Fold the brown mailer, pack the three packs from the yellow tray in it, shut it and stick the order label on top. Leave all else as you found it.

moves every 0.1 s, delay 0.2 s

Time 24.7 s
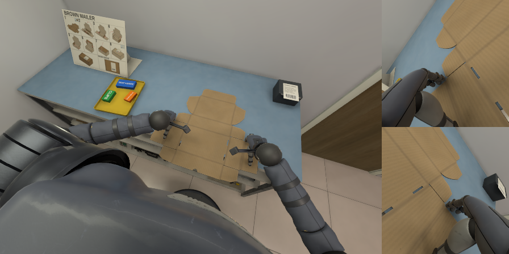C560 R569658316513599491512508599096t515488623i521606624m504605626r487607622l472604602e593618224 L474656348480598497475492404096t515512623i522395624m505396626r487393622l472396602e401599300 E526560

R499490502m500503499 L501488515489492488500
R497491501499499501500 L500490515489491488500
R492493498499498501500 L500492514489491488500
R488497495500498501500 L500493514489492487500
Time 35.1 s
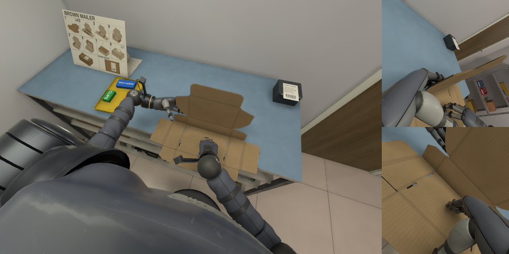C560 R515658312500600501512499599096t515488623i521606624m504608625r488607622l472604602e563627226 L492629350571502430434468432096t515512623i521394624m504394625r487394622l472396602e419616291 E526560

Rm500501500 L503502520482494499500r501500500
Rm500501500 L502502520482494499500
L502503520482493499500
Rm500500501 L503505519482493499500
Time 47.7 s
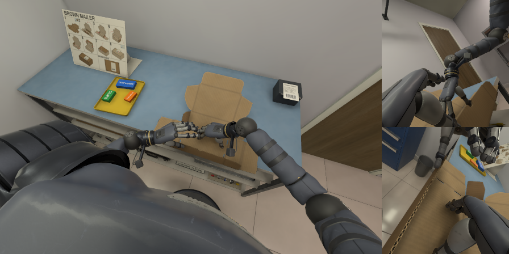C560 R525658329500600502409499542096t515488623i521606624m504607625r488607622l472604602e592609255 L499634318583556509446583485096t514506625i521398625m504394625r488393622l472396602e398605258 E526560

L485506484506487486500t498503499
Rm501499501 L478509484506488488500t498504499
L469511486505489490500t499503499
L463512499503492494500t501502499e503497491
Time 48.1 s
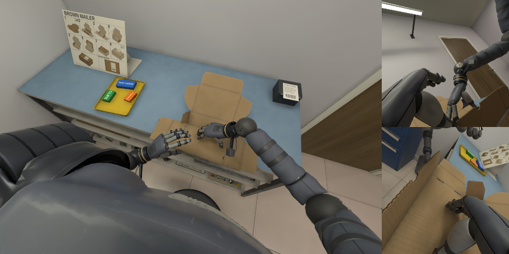C560 R525658328499600501409499542096t515488623i521606624m504607625r488607622l472604602e592609255 L493635312588536530467593485096t512509624i521397625m504394625r488393622l472396602e411608235 E526560

L461512512500496499500t503501500e496500505
L465510517t503501500e499504507
Rm502498501 L473508513499499501500
L485505507
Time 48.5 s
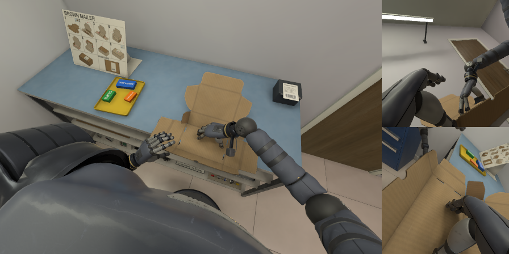C560 R525658328500600501409499542096t515488623i521606624m504607625r488607622l472604602e592609255 L478639313587530539474595486096t513512623i521397625m504394625r488393622l472396602e414607230 E526560

hold
hold
hold
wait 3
L501498509499503501500e501504507
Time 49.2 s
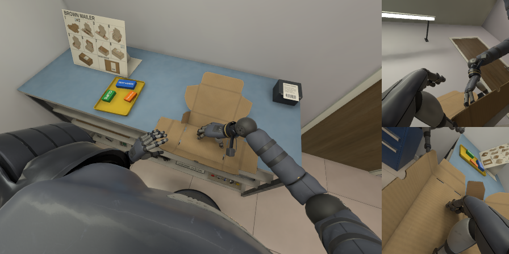C560 R525658328500600501409499542096t515488623i521606624m504607625r488607622l472604602e592609255 L472641315587530539473595485096t515513623i521397625m504394625r488393622l472396602e414608232 E526560

L503495517499506503500e500507515
L507492519498510506500e490504522
L510490516497514508500
Rm502498502 L513490513497516508500t500499500
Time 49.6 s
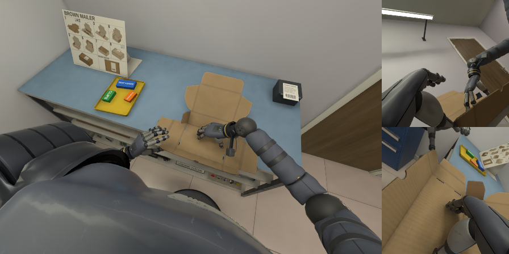C560 R525658328500600501409499542096t515488623i521606624m504607625r488607622l472604602e592609255 L473640319588533533470594486096t515513623i521397625m504394625r488393622l472396602e414610235 E526560

L515490511497516509500
Rm502498502 L518491510497516509500
R500508497 L519492508498516509500t500497501
L520494504499516509500t500496501
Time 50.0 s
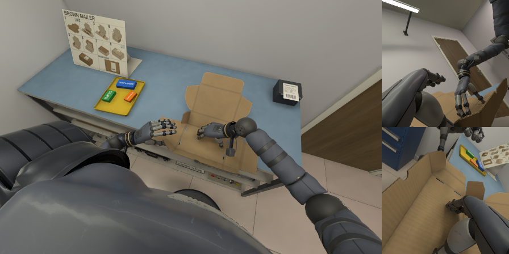C560 R525658328500600502409499542096t515488623i521606624m504606625r488607622l472604602e592609255 L479636324588546511455589490096t515514622i521397625m504394625r488393622l472396602e405609248 E526560

Rm501498501 L521495500500516509500e489494539
L521497498500516509500t500496501
L521498497501516509500
L521501493501516509500
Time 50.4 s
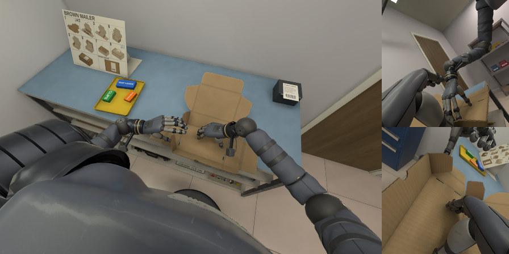C560 R525658328499600502409499542096t515488623i521606624m504606626r488607622l472604602e592609255 L488634324581558489442581502096t515513622i521397625m504394625r488393622l472396602e400607265 E526560

L520503490502516509500
L520505486502515510500t500497500
L519508483503515510500
L517511480504513510500t500497500
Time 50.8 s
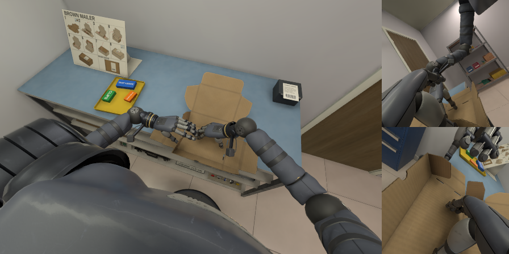C560 R525658328499600502409499542096t515488623i521606624m504606625r488607622l472604602e592609255 L496635319567569473433572519096t515511623i521397625m504394625r488393622l472396602e400606280 E526560

Rm502499501 L514513480504511509500t501497501
L510513481503509508500
L506510486503507505500
L497497502500499499500
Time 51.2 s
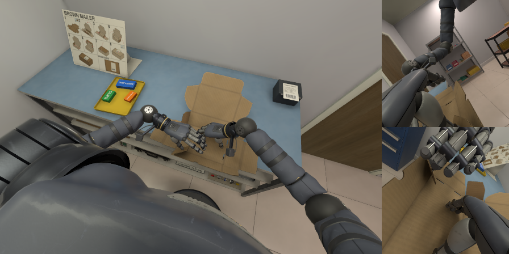C560 R525658328499600502409499542096t515488623i521606624m504606625r488607622l472604602e592609255 L502640311550579466429560535096t515509623i521397625m504394625r488393622l472396602e403606289 E526560

L489482519496492493500
L486471526495490491500e487491496
L487467525496491492500t500502500
L492469518498495495500t499504499
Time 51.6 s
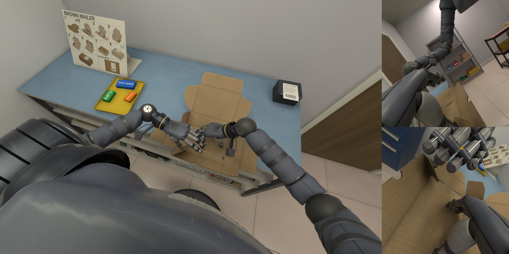C560 R525658328499600502409499542096t515488623i521606624m504607625r488607622l472604602e592609255 L501637313554577466429563532096t516508623i521397625m504394625r488393622l472396602e402606289 E526560

L496475510
L499486505
Lt500502500
L500500500
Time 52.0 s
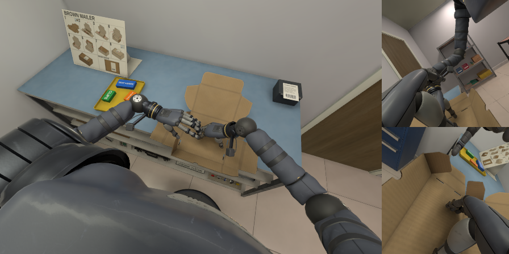C560 R525658328499600501409499542096t515488623i521606624m504607625r488607622l472604602e592609255 L498624320560573468431568526096t515511623i521396625m504394625r488393622l472396602e398602290 E526560

hold
hold
hold
R500502497 L500502501500499501500t500496501i500503500m500504500r500503500l500502501
